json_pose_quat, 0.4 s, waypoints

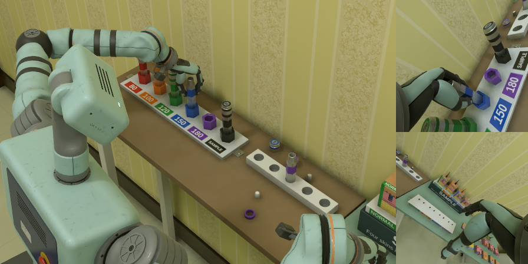R 317 -471 329, 0 0 -100, 100 0 0, 81, tips 13 -10 103, 18 89 104, 3 90 105. L 532 342 89, 1 -4 -100, -97 25 -2, 15, tips 13 -24 104, 20 -53 106, 6 -50 105. Base. Camera -212 -875 1237, 39 63 -67, 82 -57 -5
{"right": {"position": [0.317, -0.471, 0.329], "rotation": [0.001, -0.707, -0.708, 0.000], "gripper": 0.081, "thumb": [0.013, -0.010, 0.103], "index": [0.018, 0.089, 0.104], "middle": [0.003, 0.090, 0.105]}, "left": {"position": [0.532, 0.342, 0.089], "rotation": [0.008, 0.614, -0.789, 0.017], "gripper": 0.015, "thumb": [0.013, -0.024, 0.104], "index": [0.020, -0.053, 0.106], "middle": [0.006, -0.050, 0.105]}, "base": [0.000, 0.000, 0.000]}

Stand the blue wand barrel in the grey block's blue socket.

{"right": {"position": [0.317, -0.470, 0.329]}, "left": {"position": [0.532, 0.342, 0.069], "rotation": [0.008, 0.613, -0.790, 0.017], "gripper": 0.000, "thumb": [0.015, -0.032, 0.102], "index": [0.019, -0.045, 0.103], "middle": [0.006, -0.049, 0.104]}}
